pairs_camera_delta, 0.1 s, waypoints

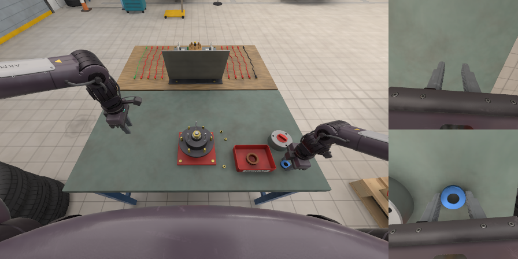R 460 173 693, 0 58 82, -8 81 -57, 44. L -287 -8 604, 0 57 82, 9 82 -57, 30. Base. Head 0 55. Camera 685, 0 -57 -82

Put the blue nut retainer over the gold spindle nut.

R: position x=-30 y=-37 z=-35 rotation rx=+0.3 ry=+0.2 rz=+0.7 grip=-10 | L: position x=-1 y=+0 z=+0 rotation rx=+0.2 ry=+0.4 rz=+0.0 | base forward=+0 left=+0 turn_left=+0.0 | head pan=+0.1 tilt=+0.0
